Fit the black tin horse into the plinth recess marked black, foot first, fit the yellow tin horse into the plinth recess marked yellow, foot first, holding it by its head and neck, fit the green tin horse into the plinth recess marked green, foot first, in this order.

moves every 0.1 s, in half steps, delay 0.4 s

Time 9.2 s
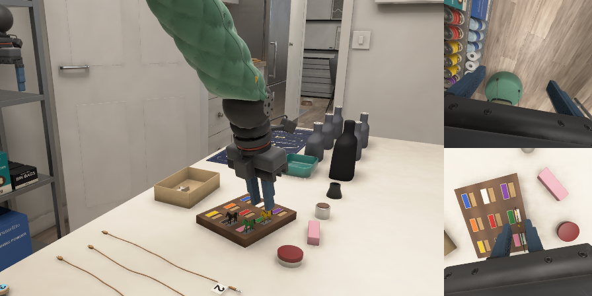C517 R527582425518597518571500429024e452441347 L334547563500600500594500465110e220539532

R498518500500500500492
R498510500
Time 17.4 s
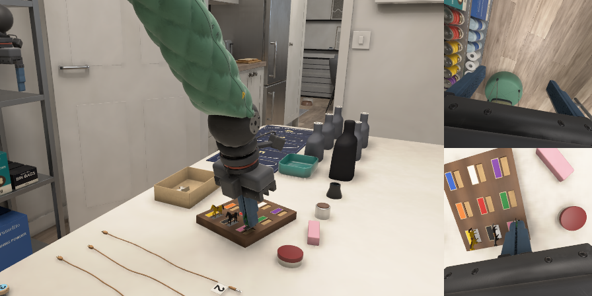C517 R521587419518597518571500429001e452439346 L334547563500600500594500465110e220539532

R517504519
R507504508
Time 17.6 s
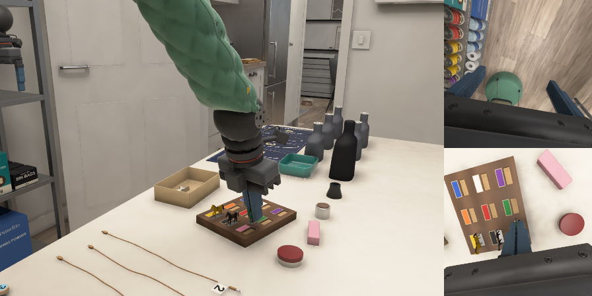C517 R524586422518597518571500429001e452441346 L333547563500600500594500465110e220539532

R500500502
hold
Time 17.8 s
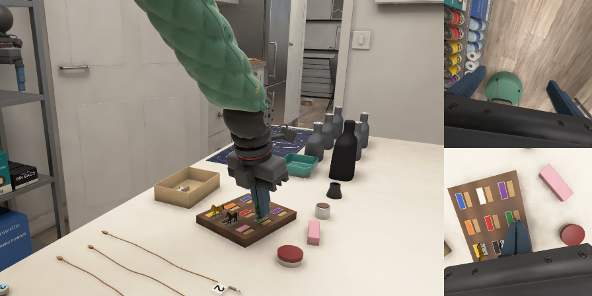C517 R528586426518597518571500429001e453445347 L334547563500600500594500465110e220539532

hold
hold
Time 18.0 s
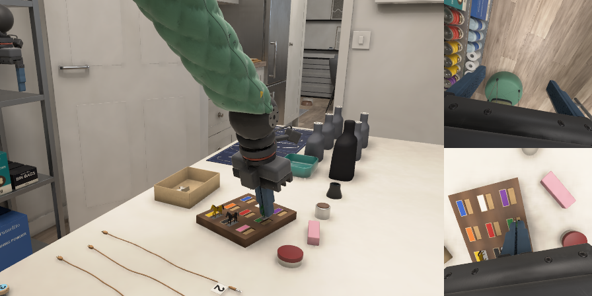C517 R530587428518597518571500429001e453449348 L334547563500600500594500465110e220539532

R500502500
R500506500
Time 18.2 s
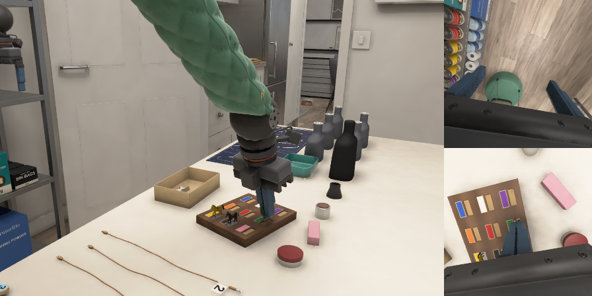C517 R530588428518597518571500429001e453450348 L334547563500600500594500465110e220539532

R498506500
R496502498
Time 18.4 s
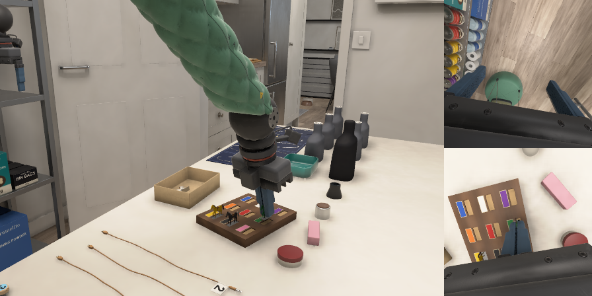C517 R530588428518597518571500429001e453450348 L333547563500600500594500465110e220539532

R496502498
R496502498
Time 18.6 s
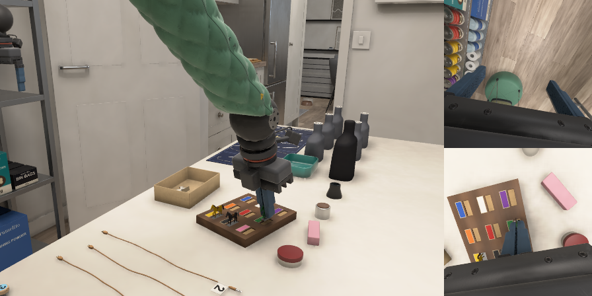C517 R530589428518597518571500429001e453450349 L334547563500600500594500465110e220539532

hold
hold
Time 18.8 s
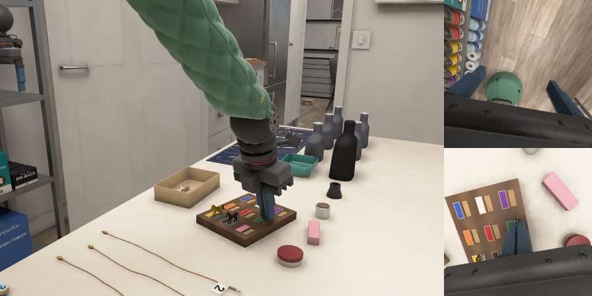C517 R530590428518597518571500429001e453452349 L334547563500600500594500465110e220539532

hold
R498498500500500500523
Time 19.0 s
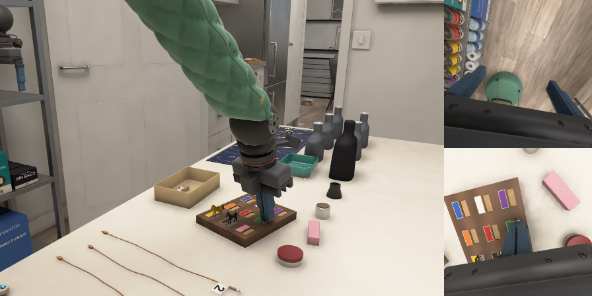C517 R530590428518597518571500429001e453452349 L334547563500600500594500465110e220539532

hold
hold
R498494498
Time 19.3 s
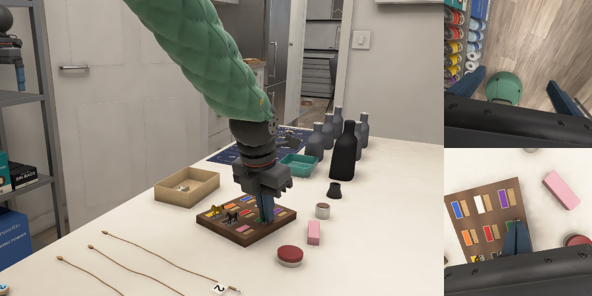C517 R530591428518597518571500429001e453452349 L334547563500600500594500465110e220539532

R498488498
R496480498
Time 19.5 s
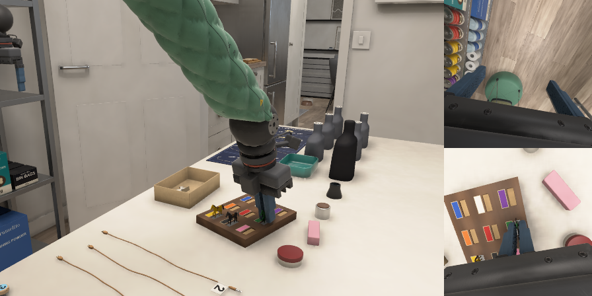C517 R530591428518597518571500429006e453452349 L334547563500600500594500465110e220539532

R496464500
R496446498
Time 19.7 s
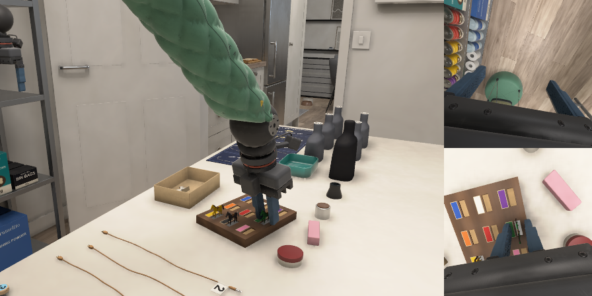C517 R530591428518597518571500429024e453453349 L334547563500600500594500465110e220539532

R492428494500500498523
R485412485
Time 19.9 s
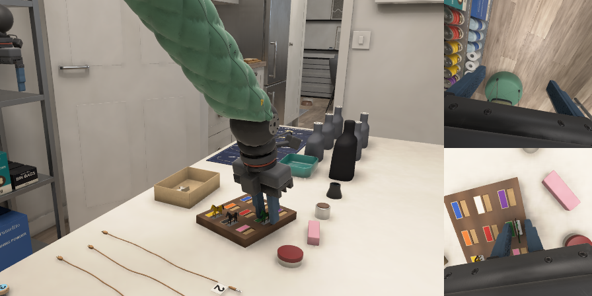C517 R530590428518597518571500429024e453452349 L334547563500600500594500465110e220539532

R472414470500500500536
R453426453
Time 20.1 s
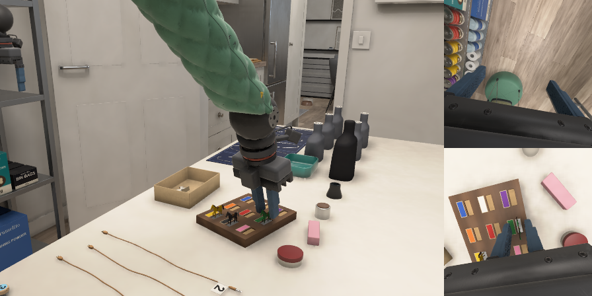C517 R530586428518597518571500429024e453450348 L334547563500600500594500465110e220539532

R445448447
R449466449
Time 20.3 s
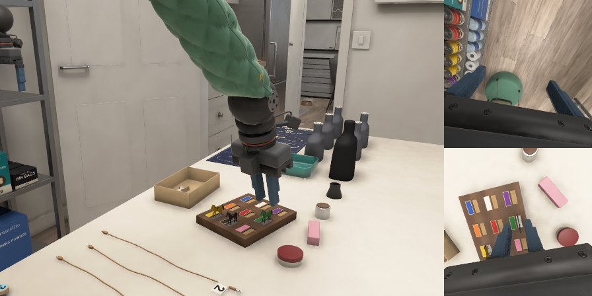C517 R530581428519597518571500429024e453443347 L334547563500600500594500465110e220539532

R458480459
R470488472
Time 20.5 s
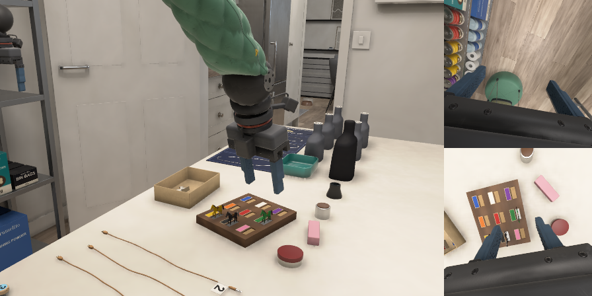C517 R526570424519596518571499429060e451432345 L334547563500600500594500465110e220539532

R483494485
R493496492
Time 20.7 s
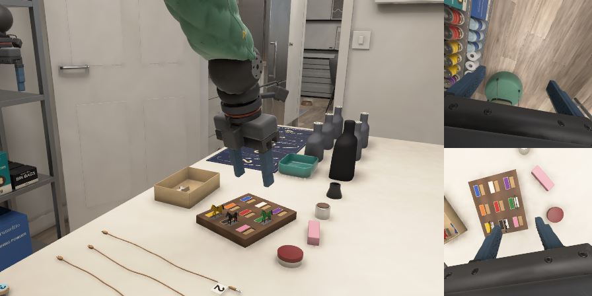C517 R520565418519596518571499429060e449422344 L333547563500600500594500465110e220539532

hold
hold
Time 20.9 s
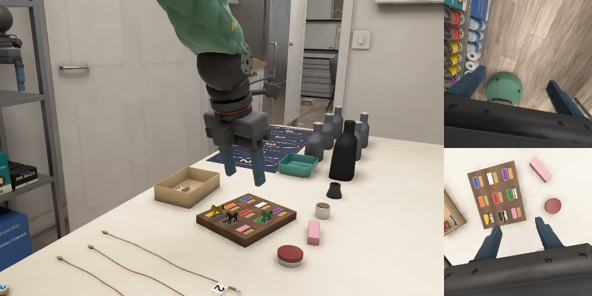C517 R516563414519596518571500429060e447416343 L333547563500600500594500465110e220539532

hold
hold
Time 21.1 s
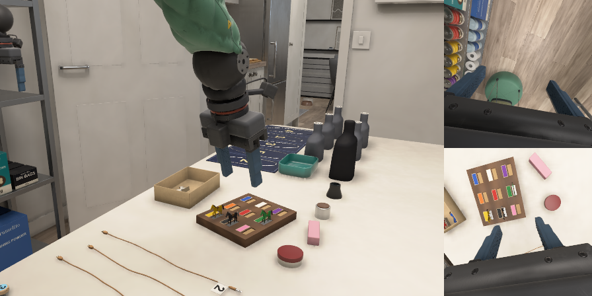C517 R515563413519597518571500429060e446414342 L334547563500600500594500465110e220539532

hold
hold
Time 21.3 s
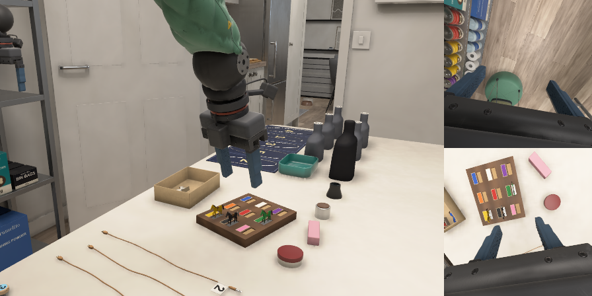C517 R515563413519597518571500429060e446414342 L334547563500600500594500465110e220539532

hold
hold
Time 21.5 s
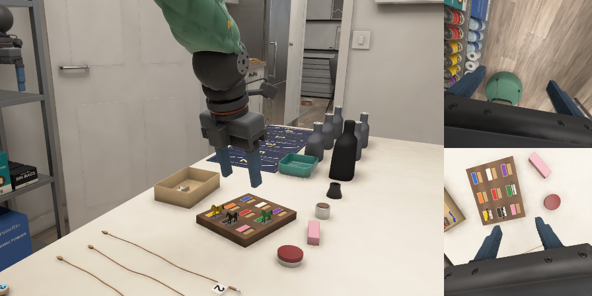C517 R515563413519597518571500429060e446414342 L334547563500600500594500465110e220539532

hold
hold
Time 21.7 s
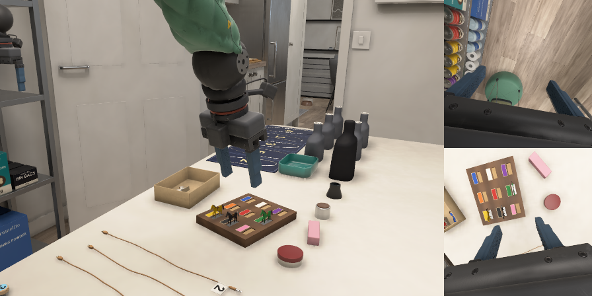C517 R515563413519597518571500429060e446414342 L334547563500600500594500465110e220539532

hold
hold
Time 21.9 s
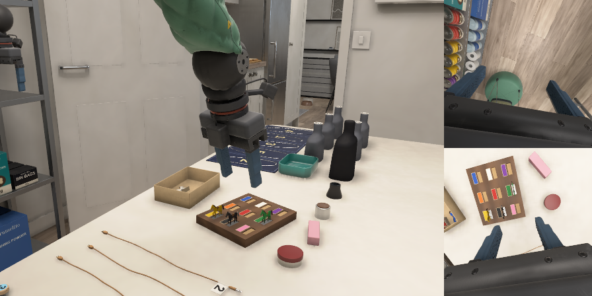C517 R515563413518597518571500429060e446414342 L334547563500600500594500465110e220539532

done
